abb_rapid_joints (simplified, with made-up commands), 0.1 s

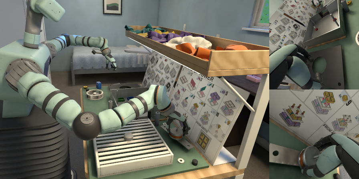R joints 58 55 -27 80 67 -87 64, 674 -363 55, 0 0 -100, 97 -25 0, 48, tips 13 10 104, 17 70 105, 2 71 105. L joints 57 93 -38 114 122 -63 2, 499 284 145, 1 0 -100, -64 77 0, 19, tips 14 -17 90, 14 -61 92, 5 -36 62. Torso joints 158. Base. Camera 296 -978 521, 27 89 -37, 96 -27 4
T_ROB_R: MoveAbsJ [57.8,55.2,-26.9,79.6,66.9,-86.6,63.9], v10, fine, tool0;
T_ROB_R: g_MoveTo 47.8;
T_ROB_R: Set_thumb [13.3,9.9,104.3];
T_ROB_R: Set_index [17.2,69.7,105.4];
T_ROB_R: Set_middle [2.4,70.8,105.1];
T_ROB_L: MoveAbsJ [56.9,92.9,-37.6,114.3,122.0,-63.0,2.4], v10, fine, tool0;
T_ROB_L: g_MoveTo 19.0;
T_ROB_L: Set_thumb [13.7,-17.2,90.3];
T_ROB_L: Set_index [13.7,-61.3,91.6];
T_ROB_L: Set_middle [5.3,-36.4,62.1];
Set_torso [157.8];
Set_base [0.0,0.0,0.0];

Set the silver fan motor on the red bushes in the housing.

T_ROB_R: MoveAbsJ [62.0,57.3,-25.5,83.3,74.3,-94.2,64.5], v300, fine, tool0;
T_ROB_R: g_MoveTo 33.3;
T_ROB_R: Set_thumb [15.8,43.9,94.5];
T_ROB_R: Set_index [16.7,46.3,100.6];
T_ROB_R: Set_middle [3.3,56.7,102.1];
T_ROB_L: MoveAbsJ [56.8,93.0,-37.6,114.5,122.0,-62.8,2.3], v10, fine, tool0;
T_ROB_L: g_MoveTo 19.4;
T_ROB_L: Set_thumb [13.8,-17.2,90.3];
T_ROB_L: Set_index [13.3,-61.3,91.6];
T_ROB_L: Set_middle [5.3,-36.5,61.8];
Set_base [0.0,0.1,0.0];
